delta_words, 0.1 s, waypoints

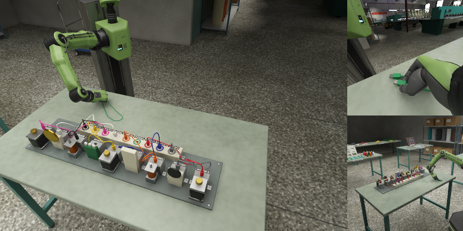R -454 782 1057, -24 80 55, 92 0 40, 4, tips 16 32 124, 16 58 125, 7 44 66, -10 41 58. Base. Camera 796, -1 66 75, 100 1 0

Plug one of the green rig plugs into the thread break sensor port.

R up 49 close 4t501508498i501493498m500501497r499502498 B500500500
